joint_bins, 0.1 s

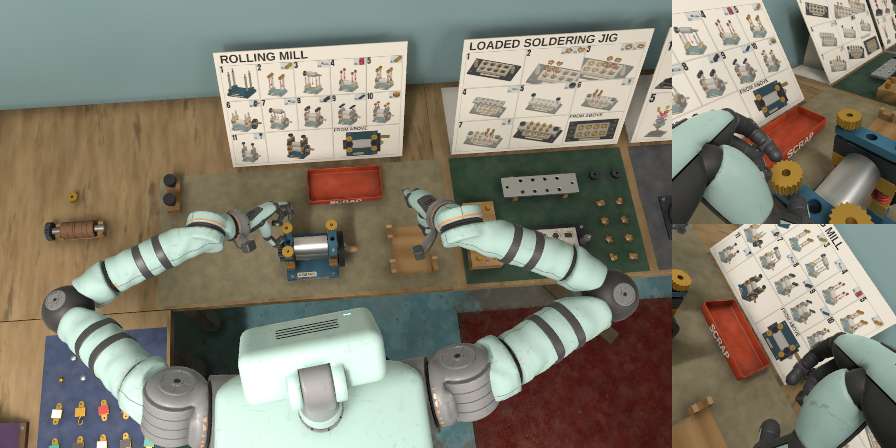R joints 50 83 -28 139 97 -88 75, 412 -219 210, -1 0 -100, 93 36 -1, 23, tips 13 15 90, 13 64 92, 5 37 62. L joints 56 61 -53 123 83 -48 71, 428 45 139, -28 -58 -76, -90 43 1, 22, tips 13 -15 91, 13 -63 92, 6 -37 62. Torso joints 226. Base. Camera 19 -16 1364, 32 -3 -95, -8 -100 1

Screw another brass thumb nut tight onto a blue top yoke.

128 128 128 128 128 128 128 72 128 128 128 128 128 128 128 128 128 127 128 128 129 124 128 131 70 128 128 128 128 128 128 128 128 128 128 128 128 128
